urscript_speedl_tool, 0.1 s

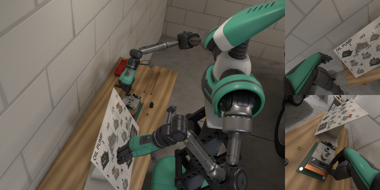R 28 1041 1172, 0 100 0, -39 0 -92, 1, tips 14 36 124, 16 58 125, 7 45 63, -10 43 56, -22 41 51. L 68 790 554, 0 100 0, 100 0 -9, 96, tips 15 12 123, 21 -106 124, 4 -106 125, -13 -107 122, -28 -104 102. Base. Camera 1132, 7 67 74, 99 -11 0

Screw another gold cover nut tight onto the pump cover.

speedl(in_tool([0.002, 0.005, 0.000, 0.00, -0.02, 1.84]), a=5) # right
rq_move(255) # right
set_thumb([0.000, -0.010, -0.001]) # right
set_index([0.002, 0.011, -0.001]) # right
set_middle([0.000, 0.000, 0.000]) # right
set_ring([0.000, 0.000, 0.000]) # right
set_little([0.000, 0.000, 0.000]) # right
speedl(in_tool([0.000, 0.000, 0.000, 0.00, 0.00, 0.00]), a=5) # left
rq_move(0) # left
set_thumb([0.000, 0.000, 0.000]) # left
set_index([0.000, 0.000, 0.000]) # left
set_middle([0.000, 0.000, 0.000]) # left
set_ring([0.000, 0.000, 0.000]) # left
set_little([0.000, 0.000, 0.000]) # left
set_base([0.000, 0.000, 0.00])
